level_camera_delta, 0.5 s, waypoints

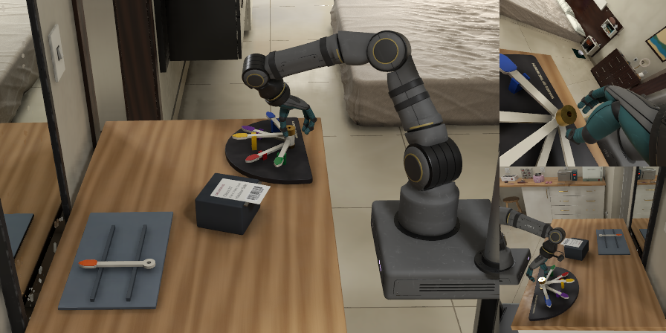R 87 946 1790, 0 100 0, 93 0 36, 40, tips 13 13 105, 20 66 105, 5 66 105. Base. Camera 1852, -2 50 86, 100 3 0

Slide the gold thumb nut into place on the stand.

R497485502500500500503t500498500i500502500m500502500 B500500500
